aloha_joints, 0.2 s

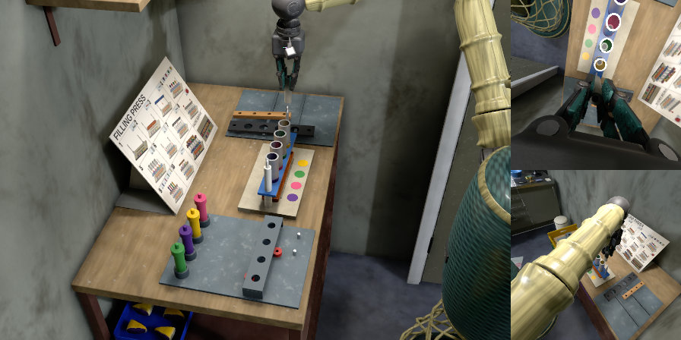R joints 159 40 33 98 -44 -86 -59, 675 -319 295, 0 1 -100, 100 -2 0, 15. Torso joints 476. Camera 405 997 1140, 21 -72 -66, -97 -25 -3
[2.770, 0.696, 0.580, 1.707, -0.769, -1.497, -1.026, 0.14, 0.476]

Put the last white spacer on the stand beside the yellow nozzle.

[2.761, 0.711, 0.564, 1.692, -0.787, -1.504, -1.056, 0.09, 0.476]
